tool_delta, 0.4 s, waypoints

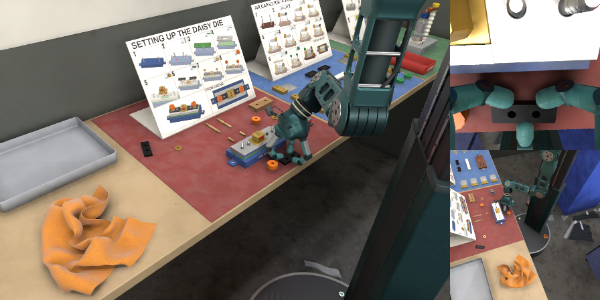R 204 659 857, 0 100 0, 98 0 19, 29, tips 0 -22 135, 19 11 134, -22 13 135. Base. Camera 656, 2 59 80, 100 -3 0

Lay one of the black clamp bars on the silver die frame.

R503486466501499500485t500505498i493496496m510494496 B501500500
